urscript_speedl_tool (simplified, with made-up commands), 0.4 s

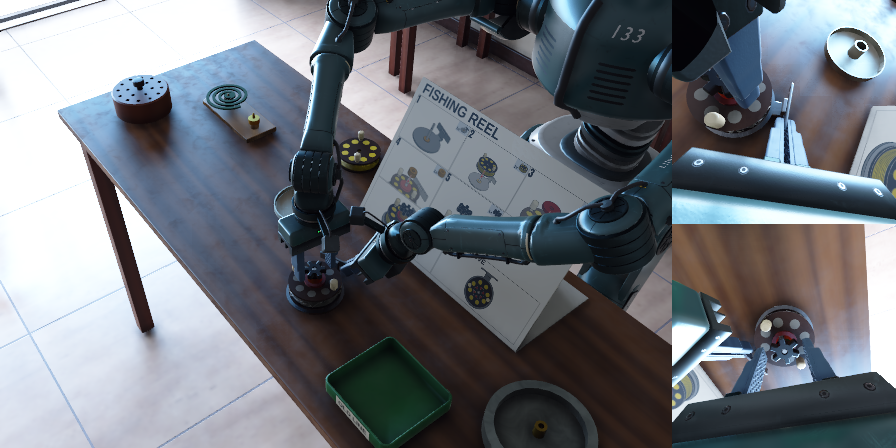R -33 879 815, 0 100 -1, -85 -1 -53, 50. L 29 929 859, -54 77 33, 52 0 85, 3. Base. Camera 949, 0 69 72, 100 0 0

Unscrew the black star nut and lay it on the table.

right: speedl(in_tool([0.000, 0.000, 0.000, 0.00, 0.00, 0.00]), a=5)
right: rq_move(237)
left: speedl(in_tool([0.000, 0.000, 0.000, 0.00, 0.00, 0.00]), a=5)
left: rq_move(254)
set_base([0.000, 0.000, 0.000])
